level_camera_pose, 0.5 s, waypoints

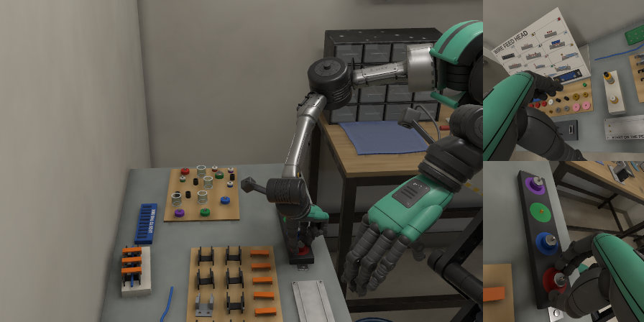R 130 792 1103, 0 100 -1, 55 1 84, 29, tips 15 25 124, 23 69 125, 6 69 126, -10 41 66, -21 39 59. L 194 506 655, 0 100 0, 90 0 44, 96, tips 15 12 123, 21 -106 124, 4 -106 125, -13 -107 122, -28 -104 102. Base. Camera 827, 0 47 89, 100 0 0
R532698526500600499555501584029t500500500i500500500m500500500r500500500l500500500 L549626414500600500590500544096t500500500i500500500m500500500r500500500l500500500 B500500500

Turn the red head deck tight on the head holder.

R532698526500600500448500585030t499499500
